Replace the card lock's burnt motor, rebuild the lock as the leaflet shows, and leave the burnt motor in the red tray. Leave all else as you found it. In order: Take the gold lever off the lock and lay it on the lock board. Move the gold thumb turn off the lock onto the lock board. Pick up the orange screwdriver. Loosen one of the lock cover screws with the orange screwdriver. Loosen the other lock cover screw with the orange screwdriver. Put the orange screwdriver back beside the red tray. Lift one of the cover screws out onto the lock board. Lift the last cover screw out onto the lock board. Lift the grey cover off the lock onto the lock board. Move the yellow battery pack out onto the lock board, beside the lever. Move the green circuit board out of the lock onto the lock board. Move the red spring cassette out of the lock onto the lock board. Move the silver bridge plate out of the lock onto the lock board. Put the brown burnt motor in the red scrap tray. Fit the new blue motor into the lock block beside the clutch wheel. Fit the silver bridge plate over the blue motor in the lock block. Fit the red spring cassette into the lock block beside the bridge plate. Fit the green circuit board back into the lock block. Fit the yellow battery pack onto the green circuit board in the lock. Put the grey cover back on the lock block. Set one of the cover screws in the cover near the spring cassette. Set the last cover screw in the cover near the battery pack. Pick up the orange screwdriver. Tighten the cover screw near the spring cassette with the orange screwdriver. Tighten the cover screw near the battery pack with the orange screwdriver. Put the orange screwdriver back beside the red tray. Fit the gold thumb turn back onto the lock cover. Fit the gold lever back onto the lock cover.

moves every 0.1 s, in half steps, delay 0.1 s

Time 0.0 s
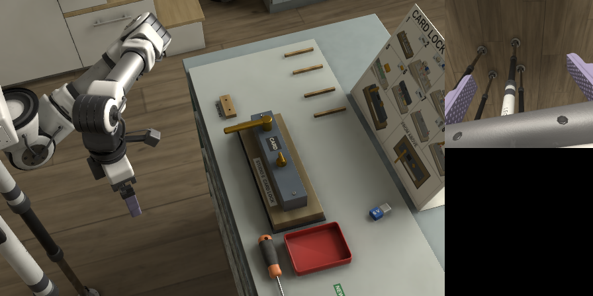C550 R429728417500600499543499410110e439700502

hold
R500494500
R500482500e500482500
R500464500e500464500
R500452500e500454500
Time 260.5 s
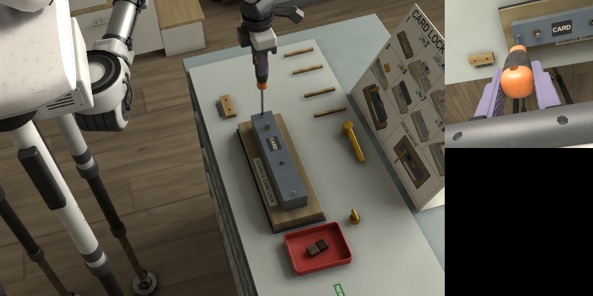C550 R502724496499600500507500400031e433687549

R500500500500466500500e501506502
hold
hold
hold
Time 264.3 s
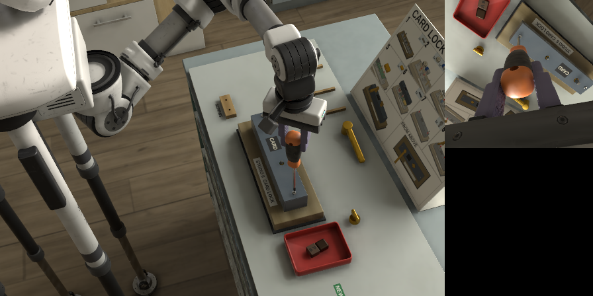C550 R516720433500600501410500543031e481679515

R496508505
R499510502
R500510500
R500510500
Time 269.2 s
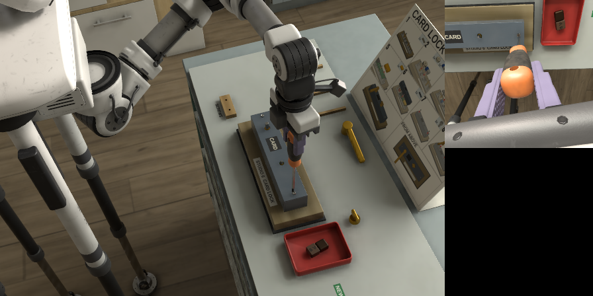C550 R516722434499600499551500414031e480678516

R500500500498382499500e499502504
R499498502498380499500e501508504
R499500502500380500500e499502502
R498500499501382498500e500500500
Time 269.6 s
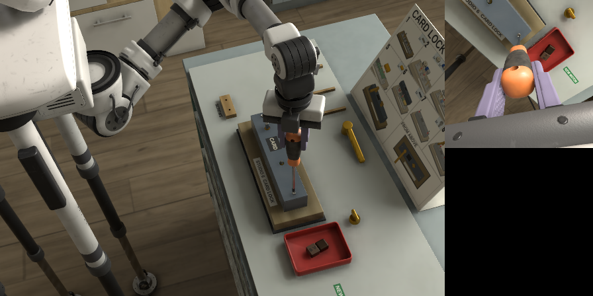C550 R516722435500600499600500495031e480679517

R499500498501382498500e496492499
R498500499501380498500e500500500
R500498500500380500500e504508499
R501500498498380499500e502502499
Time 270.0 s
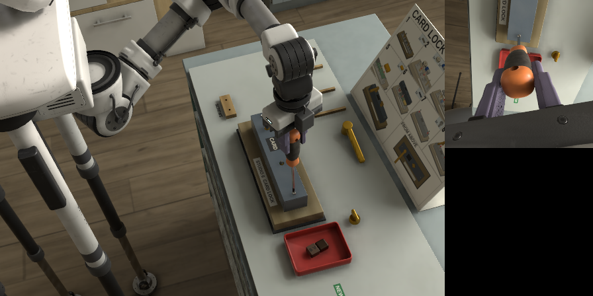C550 R516722434501600499568500574031e480679517

R501500498500380500500e502500499
R498500499501380498500e499494498
R500500500501382498500e501498498
R500498500501382498500e501498498
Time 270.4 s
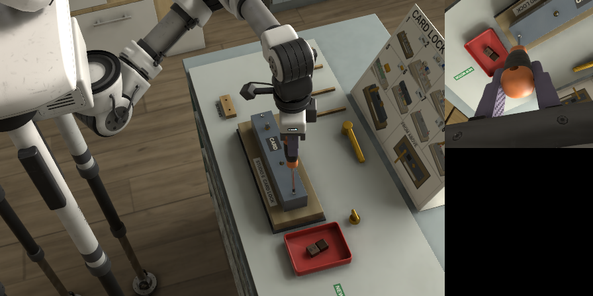C550 R516722434502600500486500599031e480678516

R501498498500380500500e501496496
R500500500500380500500e503500497
R500502500500388500500e501498498
R500508500500430500500
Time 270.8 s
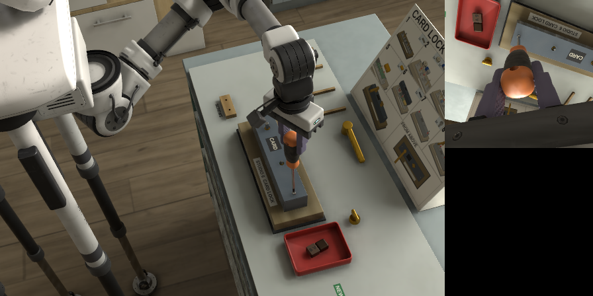C550 R516722434501600501416500554031e480678516

R500514500500482500500
R500510500500544500500
R500506500500592500500
R500504500499616502500
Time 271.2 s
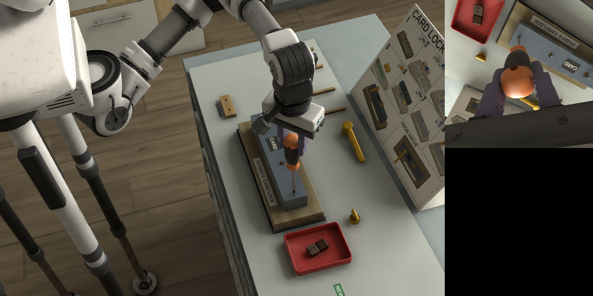C550 R516723434501600501430500571031e482681516

R500504500499620502500
R500504500499622502500e514536502
R500504500499622502500e501510504
R500504500499620502500
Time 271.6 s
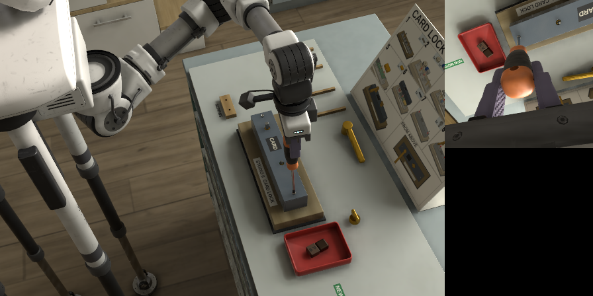C550 R516724434501600500511499599031e484687516

R500504500499620502500e498506506
R500504500499622502500e496498505
R500504500499622502500e496500505
R500504500499622502500e499504504
